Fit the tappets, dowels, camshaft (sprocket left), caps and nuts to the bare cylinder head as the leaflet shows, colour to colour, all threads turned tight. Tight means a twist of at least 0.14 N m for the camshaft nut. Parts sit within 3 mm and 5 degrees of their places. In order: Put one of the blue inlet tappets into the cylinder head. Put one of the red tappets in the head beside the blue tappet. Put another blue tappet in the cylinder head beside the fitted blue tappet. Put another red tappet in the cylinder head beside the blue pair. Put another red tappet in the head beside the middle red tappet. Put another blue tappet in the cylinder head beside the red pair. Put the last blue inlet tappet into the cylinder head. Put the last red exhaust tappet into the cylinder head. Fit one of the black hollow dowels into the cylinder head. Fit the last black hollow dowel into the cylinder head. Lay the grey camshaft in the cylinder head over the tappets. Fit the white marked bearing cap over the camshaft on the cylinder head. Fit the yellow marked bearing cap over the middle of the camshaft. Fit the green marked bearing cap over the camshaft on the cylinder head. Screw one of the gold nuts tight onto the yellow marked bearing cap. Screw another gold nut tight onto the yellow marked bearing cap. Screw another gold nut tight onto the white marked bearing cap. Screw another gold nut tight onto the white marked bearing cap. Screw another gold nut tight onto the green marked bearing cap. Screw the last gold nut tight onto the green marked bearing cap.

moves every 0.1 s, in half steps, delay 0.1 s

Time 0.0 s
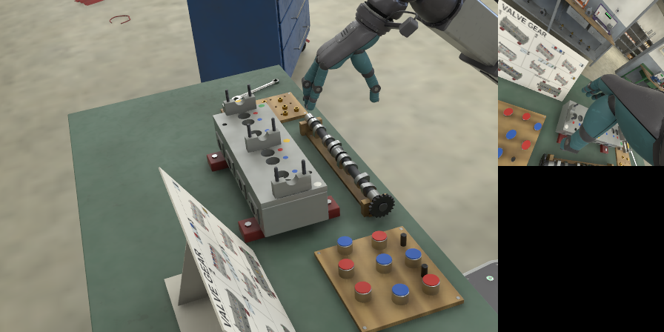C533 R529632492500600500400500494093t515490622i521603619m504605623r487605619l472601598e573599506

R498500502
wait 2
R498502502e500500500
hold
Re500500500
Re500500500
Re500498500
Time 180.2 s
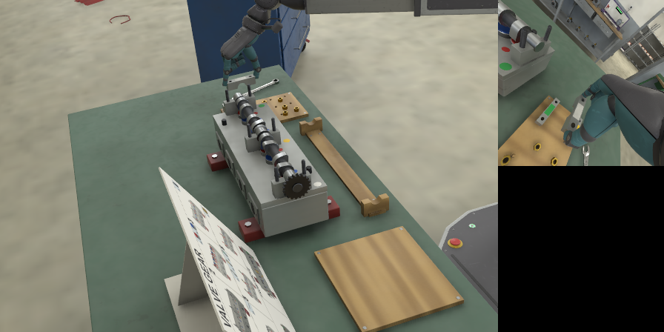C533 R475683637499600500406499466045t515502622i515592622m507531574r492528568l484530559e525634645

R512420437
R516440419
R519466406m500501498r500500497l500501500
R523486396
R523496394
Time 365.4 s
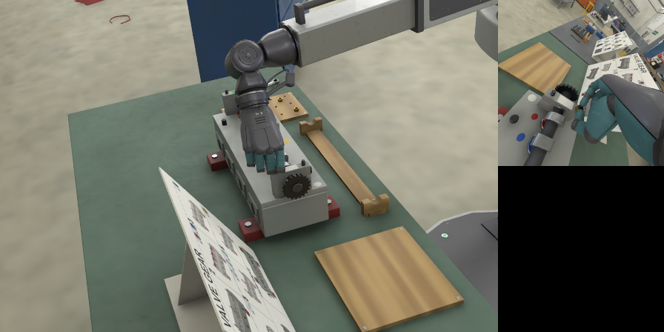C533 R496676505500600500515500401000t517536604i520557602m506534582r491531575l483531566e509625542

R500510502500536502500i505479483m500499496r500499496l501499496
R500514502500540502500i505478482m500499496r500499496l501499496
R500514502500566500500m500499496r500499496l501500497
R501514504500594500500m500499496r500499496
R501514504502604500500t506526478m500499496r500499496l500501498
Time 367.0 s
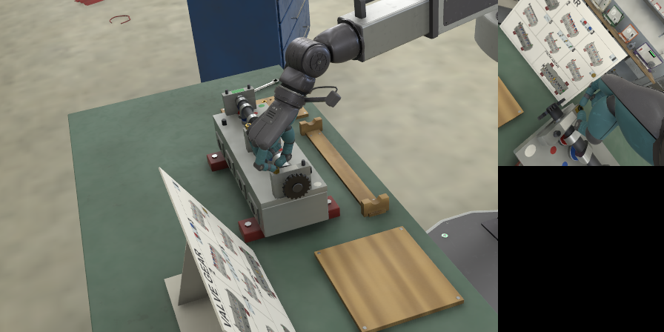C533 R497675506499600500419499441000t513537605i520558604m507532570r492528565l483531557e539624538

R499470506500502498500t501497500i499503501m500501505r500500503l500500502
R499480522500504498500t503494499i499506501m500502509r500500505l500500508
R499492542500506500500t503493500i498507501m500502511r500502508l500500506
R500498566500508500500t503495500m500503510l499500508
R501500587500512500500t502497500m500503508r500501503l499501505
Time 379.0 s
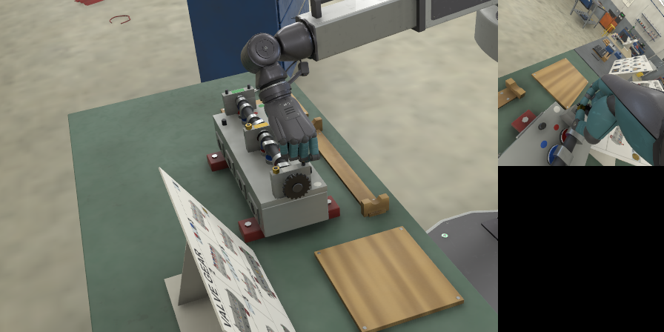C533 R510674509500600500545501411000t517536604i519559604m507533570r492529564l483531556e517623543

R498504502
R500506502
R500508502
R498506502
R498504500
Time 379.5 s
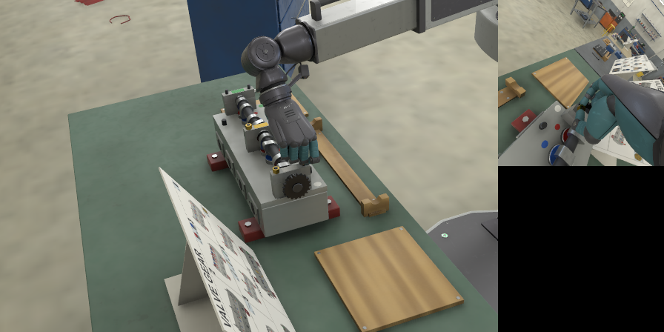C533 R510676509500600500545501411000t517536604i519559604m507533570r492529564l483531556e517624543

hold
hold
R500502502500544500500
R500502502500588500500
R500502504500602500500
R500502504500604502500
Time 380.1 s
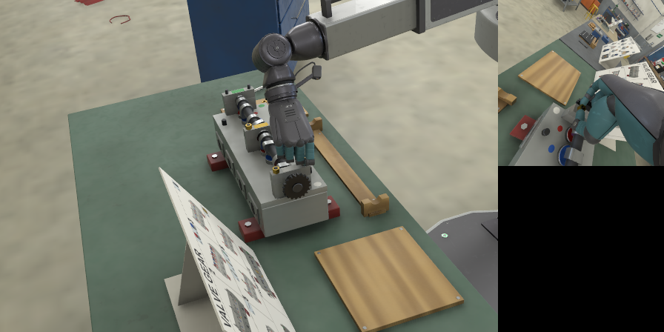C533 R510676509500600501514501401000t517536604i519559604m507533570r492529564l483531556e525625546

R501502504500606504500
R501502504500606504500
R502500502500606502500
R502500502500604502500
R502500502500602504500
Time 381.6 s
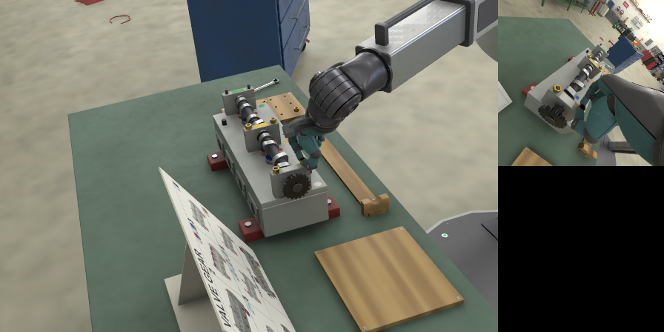C533 R512676509500600499471501596000t518536604i519559604m507533570r492529564l483531556e542625502

hold
hold
hold
R500498502500498500500t500501499i500497498
R500498502500494500500t499500500i500499500r500500501
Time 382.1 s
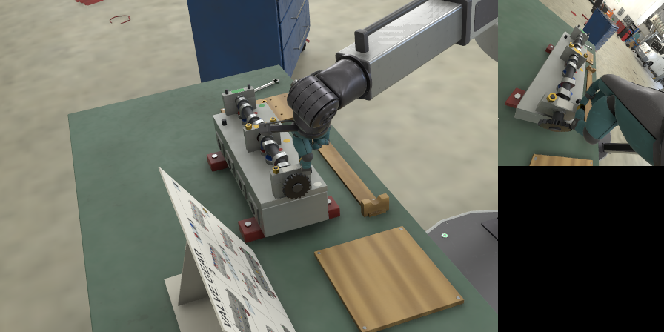C533 R512676509500600500497500600000t518536604i519559604m507533570r492529564l483531556e534625499

R498498502500488500500t500499500i500501500r500500501
R498496502500476500500r500500499
R500496502500442500500t500498500i500501500r500500499
R500496504500408500500i500501500m500500501r499500500
R500498504500394500500t500497500i500503500r500500501
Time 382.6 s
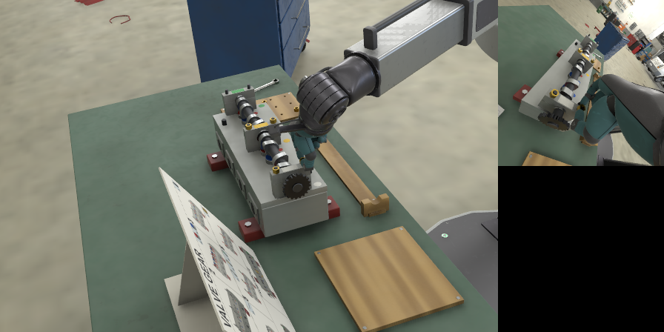C533 R511676509500600500473500596000t518535604i519562605m507533570r492529565l483531557e541624501

R498500504500392500500
R498500504500390502500
R498500504498390502500m500501507r500500503l500499505
R498500504498390500500i500499500m500502509r499501507l500499507
R498500504498392500500i499499500m500502509r499501505l499500506
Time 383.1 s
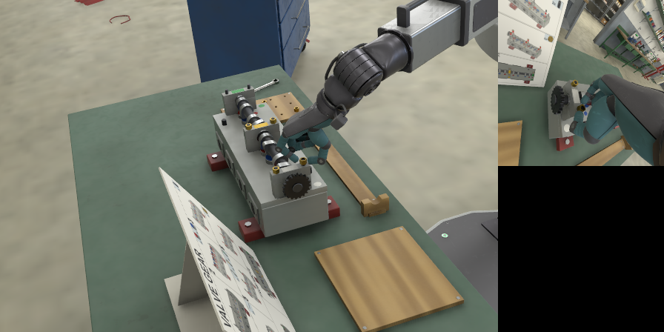C533 R511676510501600501403501525002t518532604i519565605m507533572r492529566l483531558e557624522

R496500503498394502500m499502508l500500506
R496500503496394501500m499502507r500501503l500502507
R496500501496394500500r500501503
R494500501498394498500r500501503l500502505
R494500499498392498500m500501502r500501503
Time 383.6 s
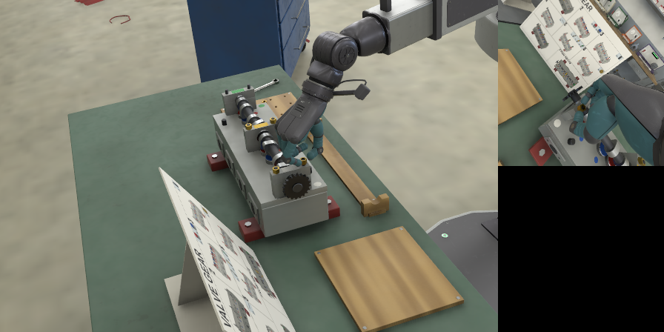C533 R511676510500600502428501431003t518532604i518564605m506536585r492531575l482532568e550624544

R494498499496390498500
R496500500496388498500
R496500500499390496500l500500501
R498502498500390496500
R498502498500390496500
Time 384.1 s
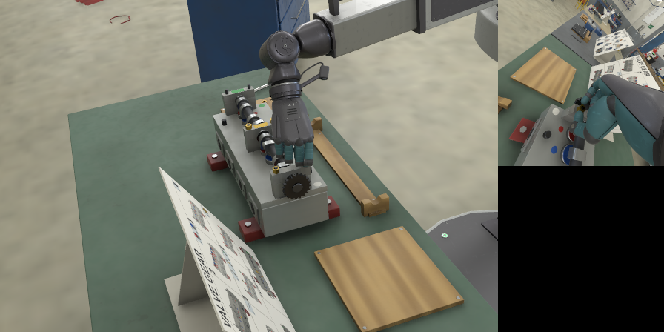C533 R510676509498600501523501403004t518532604i518564605m506536587r492532578l482532570e524624546

R498502498500390496500
R498500500500396496500
R498500500500434496500
R500498500502474496500
hold
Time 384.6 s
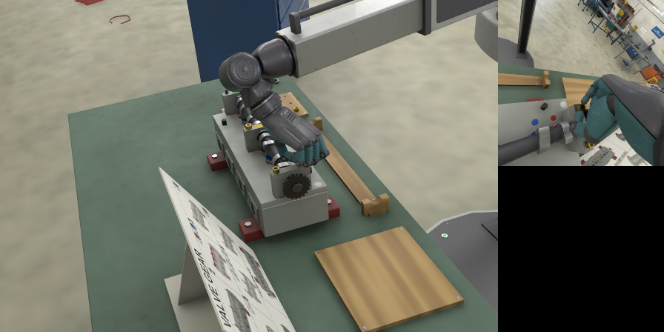C533 R510676508499600499591501459004t518532604i518564605m506536587r492532578l482532570e506625529

hold
R498500502500504500500t499501500i500498500
R498500502500508500500t500505500i501495499
R498500502500512500500t500505500
R498500504500524500500t500504500i501495499
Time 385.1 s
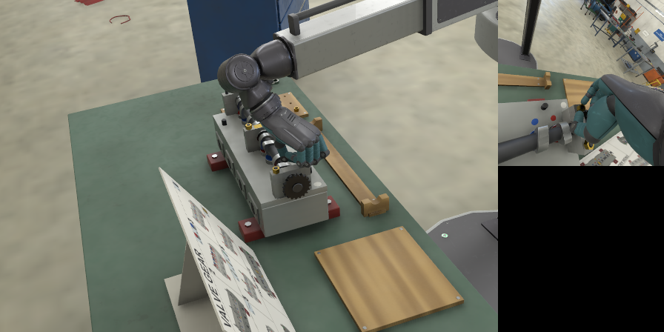C533 R510676509500600500591500458002t518533604i518562605m506536587r492532578l482532570e506625528

R498500504500558500500t500498500i500499500
R498500504498590502500t500500498i500497498m500499499r500499499l501500499
R500500504498606502500t501503498i501495497m500498496r500499496l501499496
R499500506498610500500t501506497i501494496l502499496
R499500506498610502500m500498496r500499496l502499496
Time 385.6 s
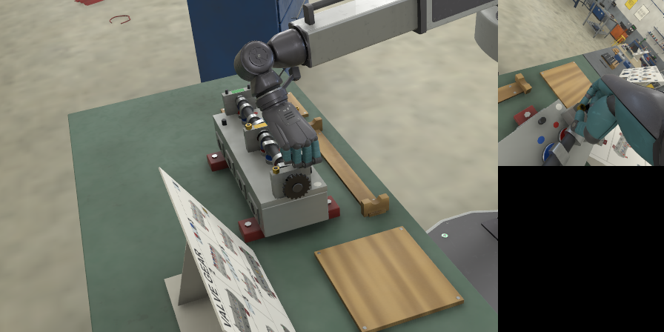C533 R510676509500600501549501413000t517534603i519559604m506536586r492531577l482532569e516625542

R500498504500610502500t501506497i501493497m500498496r500499496l502500496
R501498504500610502500m500498496r500499496l501499496
R501500504500608504500m500499496r500499496l501499496
R501500504500606504500m501499496r500499496l500499496
R502498502500606504500m501499496r500499496
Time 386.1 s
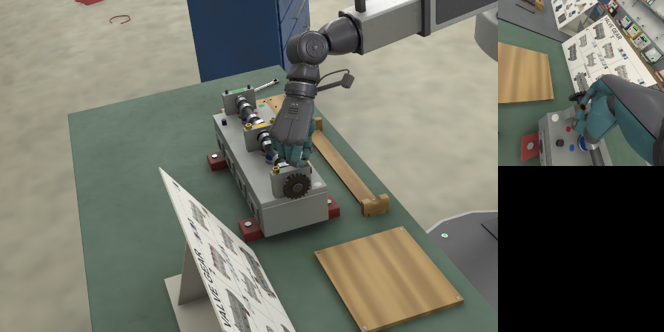C533 R510677510501600501449502414000t518536604i519559604m506533579r492530571l484530562e542625547

R504498502500604504500m500499496r500499496l500500498
R502498500500604504500m500499496r500499496l501501498
R502500500502606502500
R502498500502610502500m500500497r500500497l500501499
R500498498502610502500
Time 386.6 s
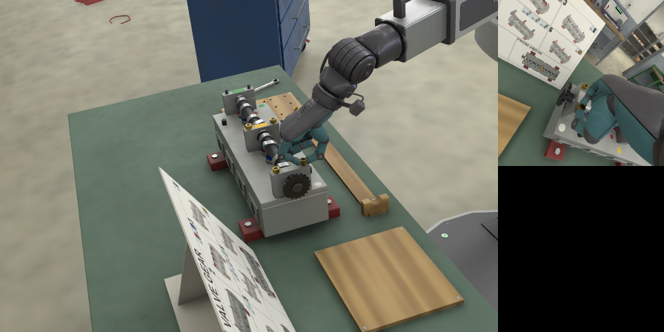C533 R511677510501600499400501497000t518536604i519559605m507532574r492528567l484531558e557625531

R500500498502610500500
R500500498502610500500t500505497m500501498r499500497
R500498498502608500500
R498498498502608498500
R498500498502608498500
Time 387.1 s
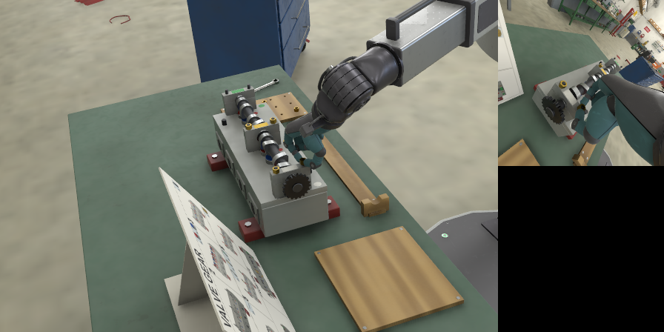C533 R512677510500600498447501585000t518536604i519559605m507533570r492528565l483531557e548625506

R498498500502574498500
R498498500
R498498500502506498500
hold
hold
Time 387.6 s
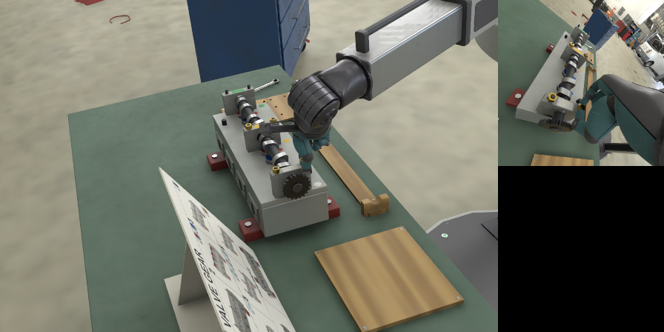C533 R512677509500600500498500600000t517536604i519559605m507533570r492528564l483531557e535625499

R498498502500494498500t501504498
R498498502500490498500t500502499i500497498r500500499l501500500
R498496502500484500500t500499500i500501500r500499500l500499500
R498496502500472500500r499500500l500500501
R500496502500440500500i500501500r500501500l500500501
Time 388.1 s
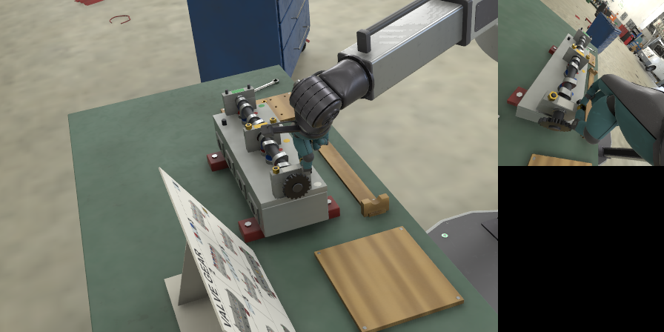C533 R511676509500600500491500600000t517535604i518560605m507533570r492528564l483531556e536625499

R500496504500408500500t500499500r500501500l500501500
R500498504500394500500t500497500i500502500
R500500504500392500500t500495501i499503500r500500499
R498500504498390500500
R498500504498390500500t500499500m500501506r500500503l500500502
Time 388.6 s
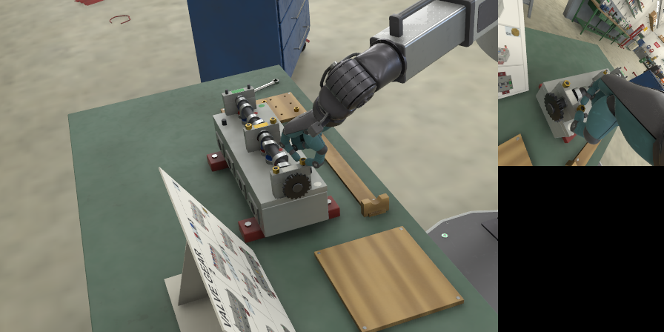C533 R511676510501600501420500560001t518532604i518563605m507533570r492529565l482531556e553624513

R498500504498390502500t500501499m500502509r500501507l500500506
R498500504498392502500i500499499r500501506l500500510
R498500504498394500500m499502508r500502509l500501507
R496500503496396500500m499502505l500500506
R494500501496394500500r500501503l500500505
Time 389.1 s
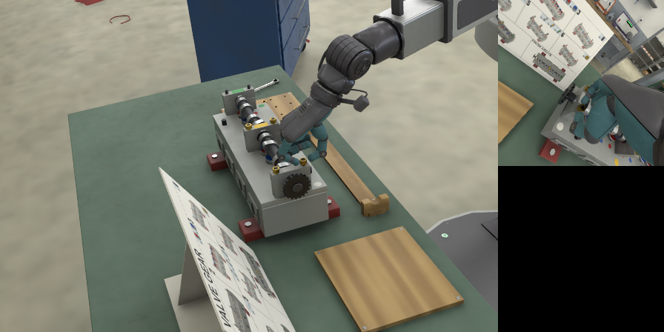C533 R511676510501600502407501462003t518531604i518564605m507535579r492530573l482531565e555624537

R494500501496392498500m500501503r499501502l500501505
R496500500498390498500l500501502
R496500500498390498500l500501502
R496500498497390496500m500500502
R496500498499390496500
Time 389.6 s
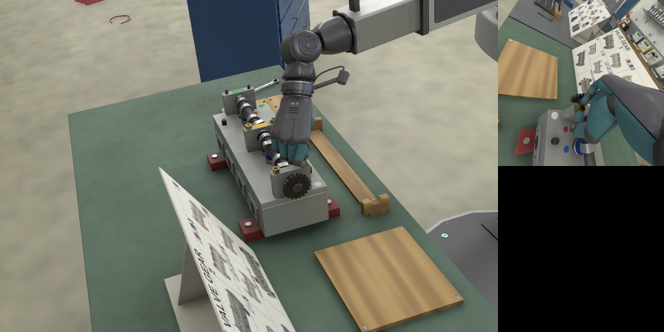C533 R510676510499600502484502401004t518531604i518564605m506536584r491531578l482532569e534624548

R498502498499390496500m500500502
R498502500499390496500
R500502500500390496500
R500502498502396496500
R498500498502434496500
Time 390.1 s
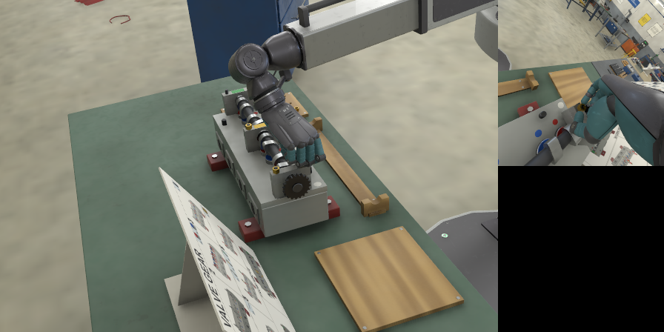C533 R510677509498600500578501438004t518531604i518564605m506536586r491531578l482532570e509625535

R498498500500476496500
R500498502500496498500
hold
hold
hold
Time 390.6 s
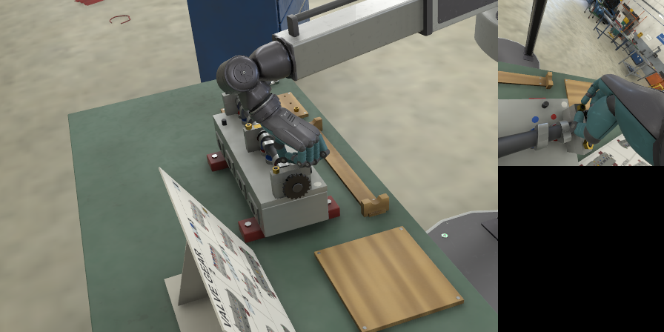C533 R510677509500600500593500463004t518531604i518564605m506536586r491531578l482532570e505625527

R500500502500502500500t500503500i500497500
R500500504500508500500t500505500i501495499
R500500504500516500500
R498500502500528500500i501495499
R498500502500560500500t500498499i500499499
R498500504500592500500t500501498i500497498m500500499r500499498l501500499
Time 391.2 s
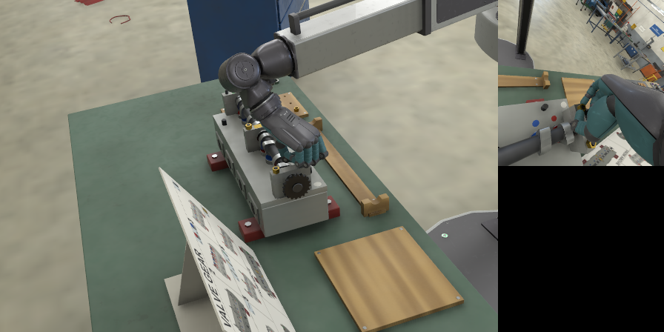C533 R510677509500600500587500451000t517535604i519560604m506536586r491531578l482532570e506625530

R499500506498606502500t501504497i501495497m500498496r501499496l502499496
R499498506498610502500
R500498504498610502500t501506498i501493497m500498496r500499496l502499496
R500500504498610502500m500498496r500499496l502499496
R501500504500608502500m500499496r500499496
